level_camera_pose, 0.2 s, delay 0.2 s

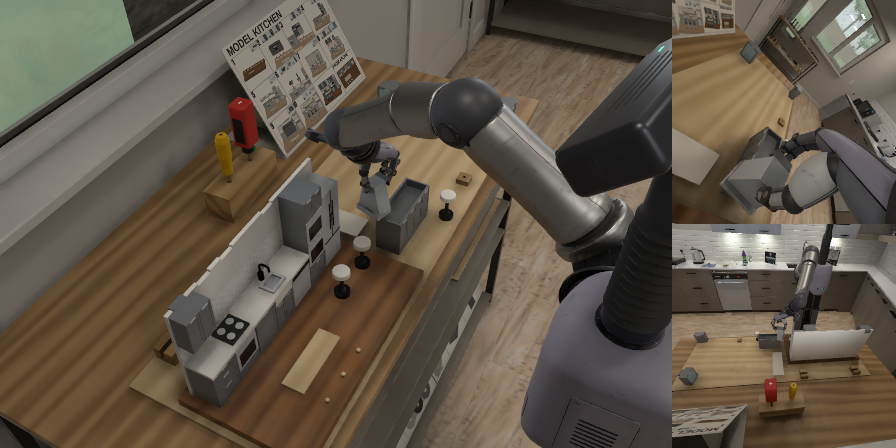R 49 810 960, 0 100 -1, 72 1 70, 40, tips 14 12 105, 20 64 105, 6 64 105, -8 36 47. Base. Camera 993, -3 69 72, 100 4 0
R512703490500600499572501570040t500500500i500500500m500500500r500500500 B500500500

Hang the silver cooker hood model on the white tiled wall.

R510691489500600499568501573026t501515498i498492499m500493498
